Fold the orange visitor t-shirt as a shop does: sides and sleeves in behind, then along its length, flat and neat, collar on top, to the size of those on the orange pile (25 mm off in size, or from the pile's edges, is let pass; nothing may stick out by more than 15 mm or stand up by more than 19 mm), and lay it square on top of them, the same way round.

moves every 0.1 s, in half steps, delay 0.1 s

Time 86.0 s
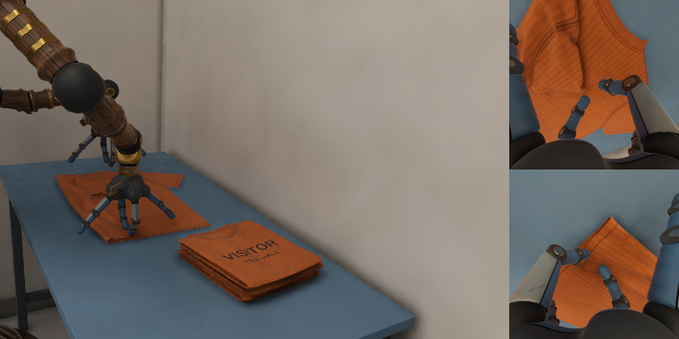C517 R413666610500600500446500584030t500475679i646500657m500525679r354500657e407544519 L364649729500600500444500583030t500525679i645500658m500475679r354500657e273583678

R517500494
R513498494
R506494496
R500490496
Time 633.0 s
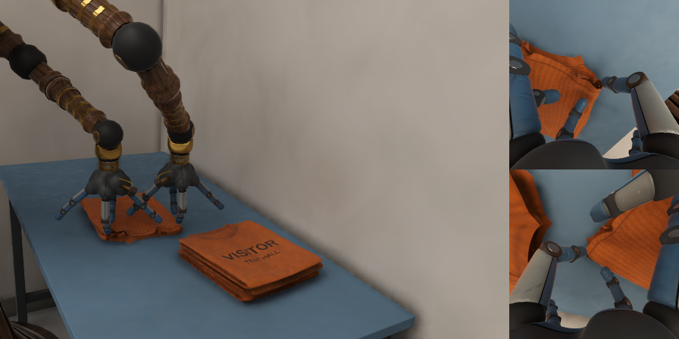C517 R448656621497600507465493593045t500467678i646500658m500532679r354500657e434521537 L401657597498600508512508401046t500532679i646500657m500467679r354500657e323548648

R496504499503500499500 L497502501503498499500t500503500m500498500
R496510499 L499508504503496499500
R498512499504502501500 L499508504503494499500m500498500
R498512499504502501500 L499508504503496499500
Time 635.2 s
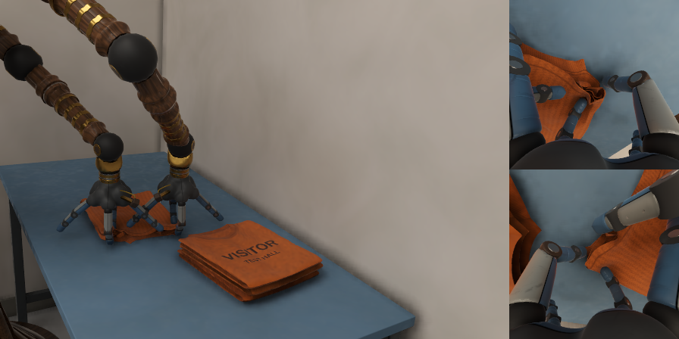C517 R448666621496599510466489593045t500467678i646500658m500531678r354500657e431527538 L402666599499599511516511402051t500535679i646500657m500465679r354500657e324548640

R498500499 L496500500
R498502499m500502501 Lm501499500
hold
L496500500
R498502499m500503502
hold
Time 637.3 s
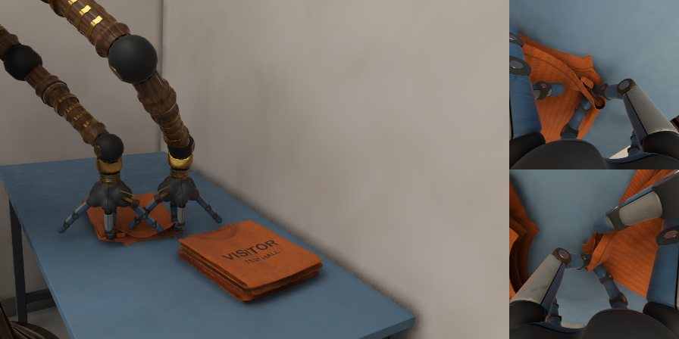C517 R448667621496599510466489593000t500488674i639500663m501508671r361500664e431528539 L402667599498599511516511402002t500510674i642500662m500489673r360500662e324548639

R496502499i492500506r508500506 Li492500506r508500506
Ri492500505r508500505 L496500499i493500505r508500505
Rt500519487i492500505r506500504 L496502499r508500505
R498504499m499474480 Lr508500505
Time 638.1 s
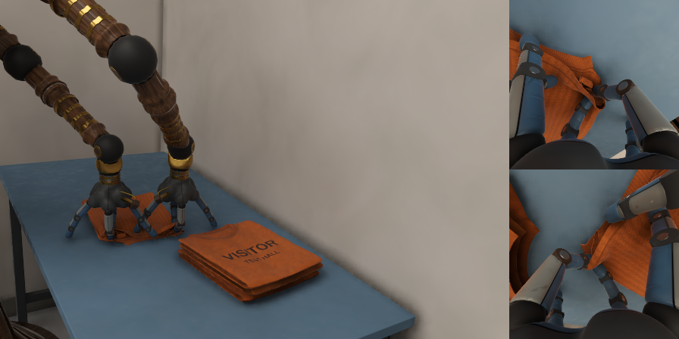C517 R448668621496599510466489593000t500488674i622500674m501507672r376500674e431528539 L402668599499599511516511402001t500510674i624500674m500489673r380500675e324548638

R496504499r503500502 L496500499
Rt500518487i496500502 Lr502500501
Rr502500501
Ri497500501m499476482r500500499
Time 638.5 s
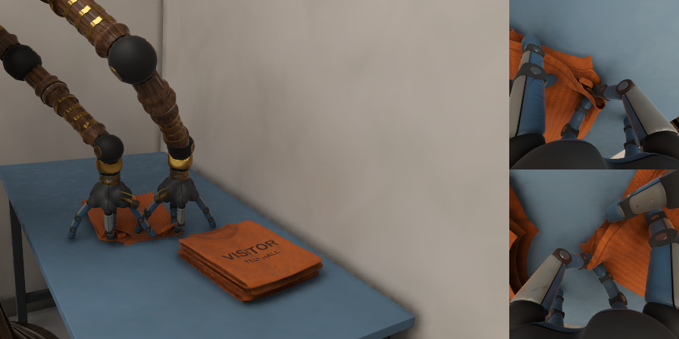C517 R448668621496599510466489593000t500488674i619500676m501507672r379500675e431529539 L402667599499599511516511402001t500510674i624500674m500489673r384500677e324548638

Rr499500499
R498504499i497500501r501500500
Rr504500502
Ri498500501
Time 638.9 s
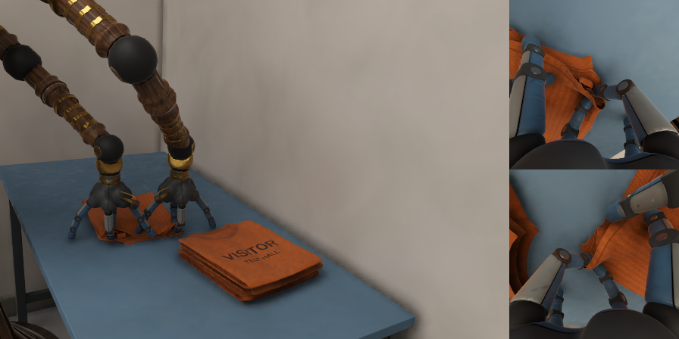C517 R448668621496599510466489593000t500488674i617500676m502507671r380500675e431529539 L402667599499599511516511402001t500510674i624500674m500489673r384500677e324548638

R496504499r504500501
L496502500
Rr501500500
hold
L496500500
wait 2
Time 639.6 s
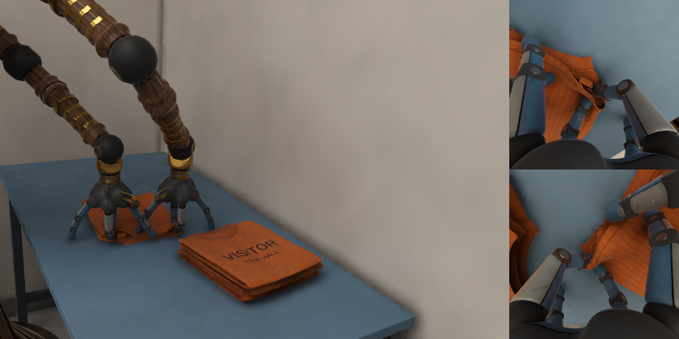C517 R448668621496599510466489593000t500488674i617500677m502506671r384500677e431529539 L402667599499599511516511402001t500510674i624500674m500489673r384500677e324548638

hold
Rm498477483 L496502499
hold
L496502500
Rt500518488
hold
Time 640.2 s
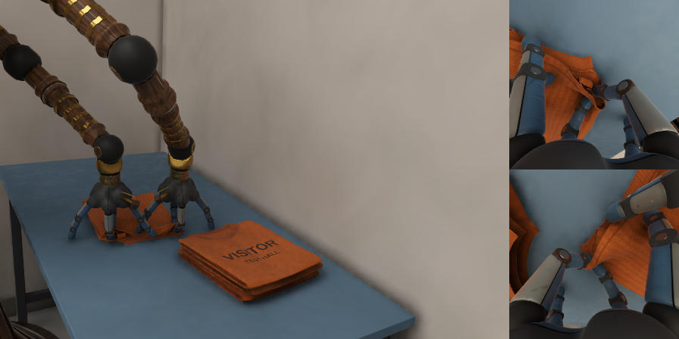C517 R448668621496599510466489593000t500488675i617500677m502506671r384500677e431529539 L402668599499599511516511402001t500510674i624500674m500489673r384500677e324548638

hold
R496498499m498478483 L494496500
R494492498 L494490498
R494486498 L494486498
R497482497501502498500m498478484 L494482498
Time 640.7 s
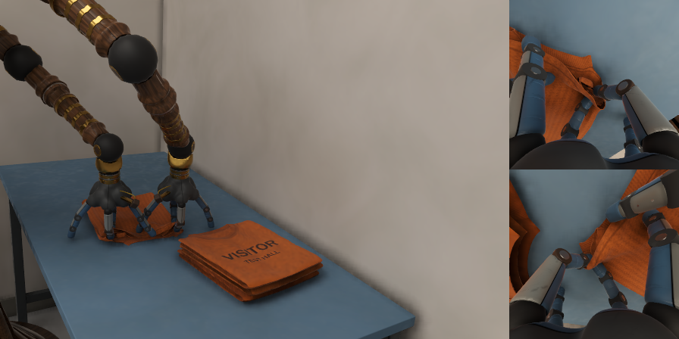C517 R448667621496599510466489593000t500488675i616500677m502506671r384500677e431528539 L402666599499599511516511402001t500510674i624500674m500489673r384500677e323548639

R499480497 L496480499498498499500
R499478497t500517488m498479484 L496480499
R500478496498500499500t500517489 L496480499
R497478497m498480485 L497478497m500528479
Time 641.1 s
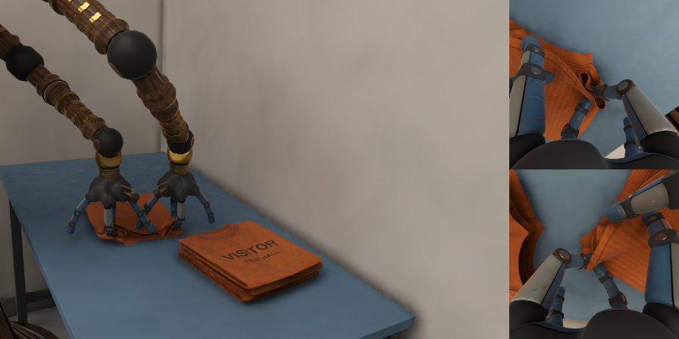C517 R448662621497599510467490594000t500487675i616500677m502506672r384500677e431525536 L402662598499600510517510402001t500510674i624500674m500489673r384500677e323549645

R499476497m498480486 L499476497499500502500
R501474496498500499500t500516489m498481486 L501474496
R500472496t500515490m498481487 L500472496498500499500
R500472496498500499500m498482488 L500472496496500499500
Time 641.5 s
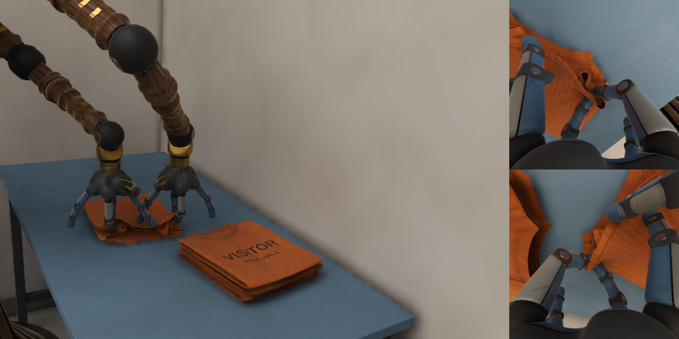C517 R449657620498600509467491594000t500488675i616500677m502507672r384500677e432522535 L402657598498600509517509402001t500510674i624500674m500490673r384500677e323548646

R501470496496500499500t500514491m498483488 L500470496
R503470497m498484489 L500472496498500499500t500482487m500527479
R501482498498500499500t500513492m498485490 L500482496
R498494499
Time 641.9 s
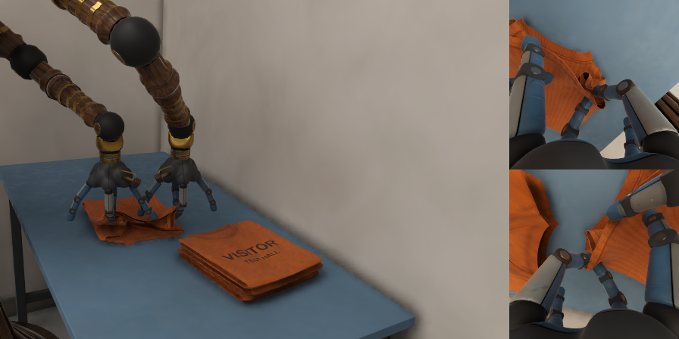C517 R450651619498600507467493594000t500487675i616500677m502506672r384500677e433518534 L403651597499600507517507402001t500510674i624500674m500490673r384500677e323548650

Rt500512493m498486491
Rm498487491
Rt500511493m498488492
Rt500510494m498489493
hold
Rt500509495m498490494
R496500500t500508495m498492495 L495500502
R492504505500502500500t500508496m498492496 L491506507500498500500
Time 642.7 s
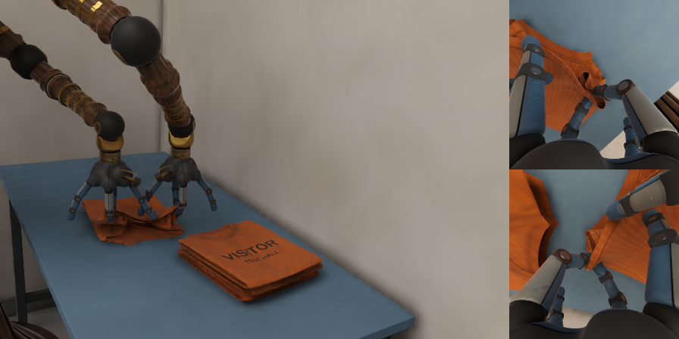C517 R450651619498600506467493594000t500487676i616500677m502507673r384500677e433518534 L403651597499600507517507402001t500510674i624500674m500490673r384500677e323548650

R489508511500504500500t500507496m498493496 L489510511
R489510513500504500500 L489510511497498501500e500500504
R487510512498504499500t500506497m498495498 L489510511e502500507
R488510510t500504498m498497499 L491510512498498499500e499502504
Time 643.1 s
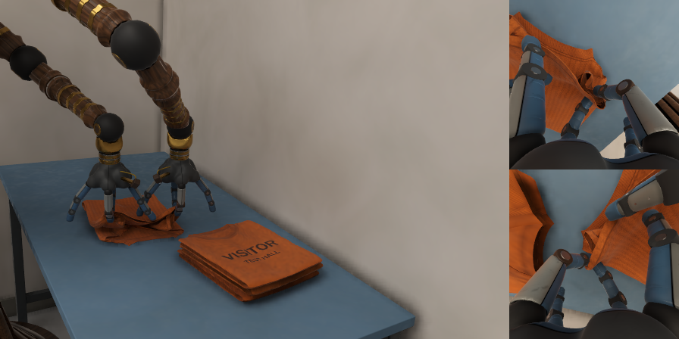C517 R448654622498600506469494595000t500487676i616500677m502507673r384500677e433522536 L401653599498600506518506402001t500510674i624500674m500490673r384500677e322549653

R489510511498502499500m498498499 L489512511498496499500
R489510511498504499500t500503499m498500501 L490512509
R489512511498504499500t500501500i501500499m498502502r499500500 L490512509498498499500
R490512509498504499500i505500498m499503502r495500498 L491512512498498499500
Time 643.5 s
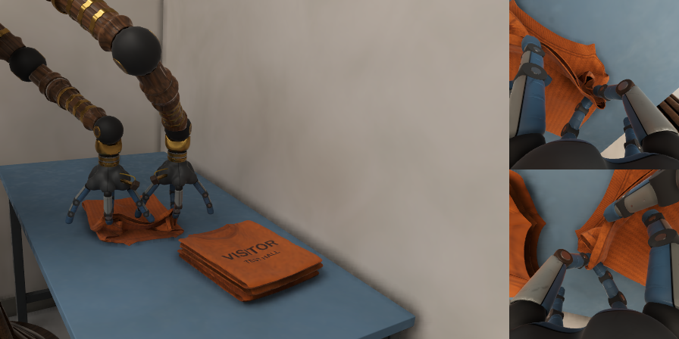C517 R446657625499600505472495596002t500487677i616500677m501508675r384500677e433525539 L400657601499600505520505402001t500510674i624500674m500490673r384500677e320551655

R490512509496504499500t500500501i509500495r491500496 L491512512496498499500
R490512509496504499500i512500494m500503502r489500494 L492512510496496499500
R489512511496504499500t500499501i512500493r488500493 L490514509496496499500
R490512509496504499500i511500493r489500493 L492514510496498499500
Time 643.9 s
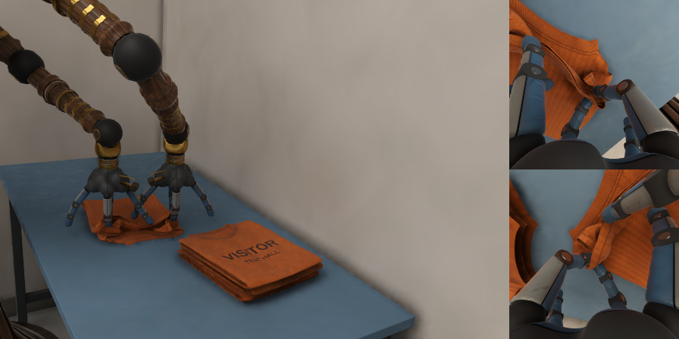C517 R444660627499600502475498597005t500487678i626500672m500511677r374500672e433528542 L399660604499600502523502403001t500510674i624500674m500490673r384500677e317554657

R491510507496502499500i509500494r491500494 L493510508496498499500
Ri507500495r493500495 L494504504
Ri505500496m500501501r494500496
Ri504500497r495500497
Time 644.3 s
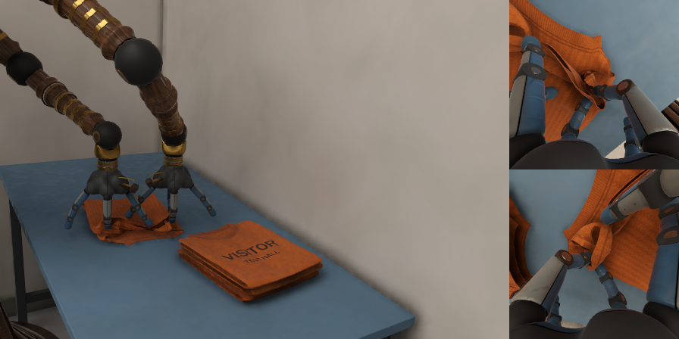C517 R443662628500600500476500597007t500486678i637500665m500512678r363500665e433530544 L398662605500600500524500403001t500510674i624500674m500490673r384500677e316555659

Ri504500497r497500498
Rr497500497
Li504500498m500527480
Rt500495501i502500499m500505501r496500497 Lt500490492i508500494m500517487r494500497
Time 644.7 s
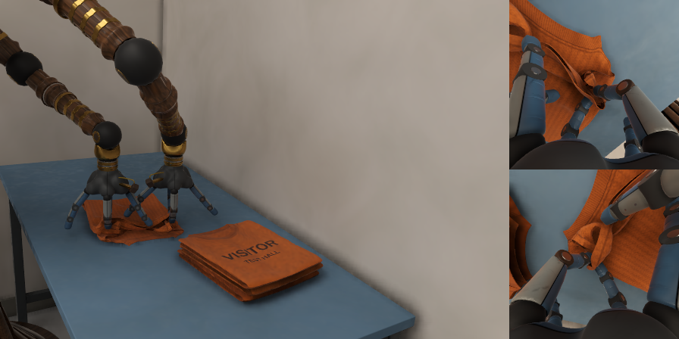C517 R443662628500600500476500597008t500486678i641500661m500513678r360500663e433530544 L398662605500600500524500403001t500511674i624500674m500490673r384500677e316555659

Rt500486501i503500497m500515501r497500497 Lt500509501i516500488m500495500r483500491
Rt500480500i504500497m500521500r495500496 Lt500524504i512500491m500477505r478500487
R498500499t500483500m500519500 Lt500526506i514500489m500472507r481500488
Rr497500498 Li509500492r487500490
